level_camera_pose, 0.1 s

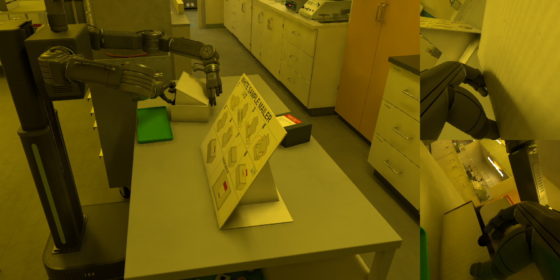R -167 547 1369, 57 74 36, 23 -56 79, 44, tips 12 11 105, 19 68 105, 4 67 105, -8 33 55, -18 33 50. L 2 567 1361, 14 99 -7, 2 7 100, 47, tips 12 -12 105, 19 -72 106, 5 -72 105, -8 -33 51, -17 -33 47. Base. Camera 621, -1 49 87, 100 2 0
R458637592557574536523444579044t500500500i500500500m500500500r500500500l500500500 L500642590514599493502507600047t500500500i500500500m500500500r500500500l500500500 B500500500

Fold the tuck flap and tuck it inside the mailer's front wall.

R458639592554575539519444581045t499501500m499500500 L500642590514599493502507600056t500507500i501497500m500498500r500499499l500499499
